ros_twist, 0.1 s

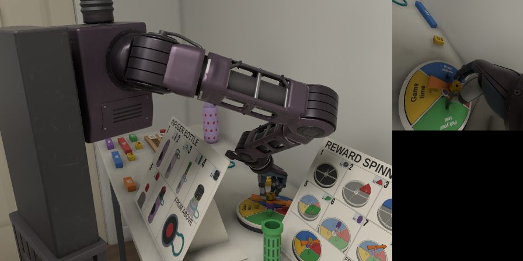R 456 -110 72, 0 1 -100, 100 3 0, 32, tips 12 17 104, 20 62 105, 5 62 105, -8 34 52, -18 33 47. Base. Camera -327 -753 596, 60 74 -31, 76 -65 -5

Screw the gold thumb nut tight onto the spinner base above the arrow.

twist: {linear: {x: -0.010, y: 0.002, z: 0.060}, angular: {x: 0.00, y: 0.00, z: 0.00}}
gripper: {position: 0.032}
thumb: {thumb_x: 0.000, thumb_y: 0.000, thumb_z: 0.000}
index: {index_x: 0.000, index_y: 0.000, index_z: 0.000}
middle: {middle_x: 0.000, middle_y: 0.000, middle_z: 0.000}
ring: {ring_x: 0.001, ring_y: -0.001, ring_z: 0.010}
little: {little_x: -0.003, little_y: 0.000, little_z: 0.009}
cmd_vel: {linear: {x: 0.000, y: 0.000}, angular: {z: 0.00}}
